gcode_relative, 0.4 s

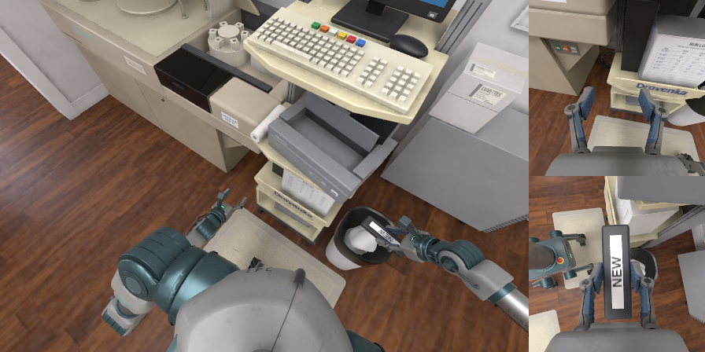R 394 -221 924, 27 49 -83, 95 -30 13, 44. L 355 333 741, 91 0 -41, 0 -100 0, 72. Base. Camera 25 29 1687, 44 22 -87, 47 -88 1

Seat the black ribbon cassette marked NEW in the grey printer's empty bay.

T1 G91 G1 X7.4 Y56.3 Z64.8 A5.9 B-1.6 C-0.2 S30.2
